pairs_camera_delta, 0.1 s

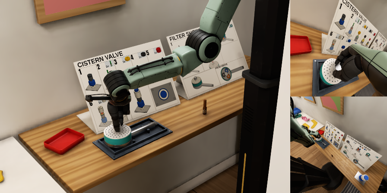R -103 104 1573, 4 88 47, -1 -47 88, 21, tips 21 36 149, 31 78 150, 8 75 148, -14 52 67. Base. Camera 908, -4 -89 -46

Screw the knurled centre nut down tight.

position x=-3 y=+0 z=+0 rotation rx=-0.2 ry=-5.4 rz=-2.8 grip=+1 thumb thumb_x=+0 thumb_y=-1 thumb_z=+0 index index_x=+0 index_y=+1 index_z=+0 middle middle_x=+1 middle_y=+0 middle_z=+0 ring ring_x=+0 ring_y=+0 ring_z=+0 | base forward=+0 left=+0 turn_left=+0.0
